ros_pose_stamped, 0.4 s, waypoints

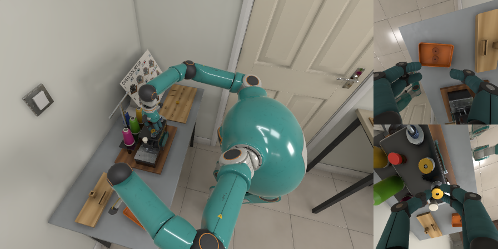R 496 88 190, 1 0 -100, -97 25 -1, 15, tips 0 -15 145, 12 16 146, -12 17 146. L 422 433 170, 1 1 -100, 98 -21 0, 50, tips 0 34 131, 12 -33 132, -12 -33 132. Base. Camera 179 618 918, 17 -64 -75, -95 -30 4
right_pose: {position: {x: 0.4962, y: 0.0883, z: 0.1899}, orientation: {x: -0.612, y: 0.791, z: -0.001, w: 0.003}}
right_gripper: {position: 0.0149}
right_thumb: {thumb_x: 0.0000, thumb_y: -0.0153, thumb_z: 0.1451}
right_index: {index_x: 0.0115, index_y: 0.0163, index_z: 0.1460}
right_middle: {middle_x: -0.0115, middle_y: 0.0170, middle_z: 0.1462}
left_pose: {position: {x: 0.4219, y: 0.4328, z: 0.1702}, orientation: {x: -0.779, y: -0.627, z: -0.005, w: 0.001}}
left_gripper: {position: 0.0496}
left_thumb: {thumb_x: 0.0000, thumb_y: 0.0339, thumb_z: 0.1306}
left_index: {index_x: 0.0115, index_y: -0.0329, index_z: 0.1316}
left_middle: {middle_x: -0.0115, middle_y: -0.0327, middle_z: 0.1320}
base: {forward: 0.0000, left: 0.0000, turn_left: 0.000}

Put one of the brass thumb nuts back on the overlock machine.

right_pose: {position: {x: 0.4956, y: 0.0859, z: 0.1898}, orientation: {x: -0.218, y: 0.976, z: -0.002, w: 0.002}}
right_gripper: {position: 0.0004}
right_thumb: {thumb_x: 0.0000, thumb_y: -0.0013, thumb_z: 0.1390}
right_index: {index_x: 0.0115, index_y: 0.0045, index_z: 0.1420}
right_middle: {middle_x: -0.0115, middle_y: 0.0053, middle_z: 0.1423}
left_pose: {position: {x: 0.4221, y: 0.4329, z: 0.1702}, orientation: {x: -0.779, y: -0.627, z: -0.004, w: 0.001}}
left_gripper: {position: 0.0495}
left_thumb: {thumb_x: 0.0000, thumb_y: 0.0338, thumb_z: 0.1306}
left_index: {index_x: 0.0115, index_y: -0.0329, index_z: 0.1313}
left_middle: {middle_x: -0.0115, middle_y: -0.0324, middle_z: 0.1313}
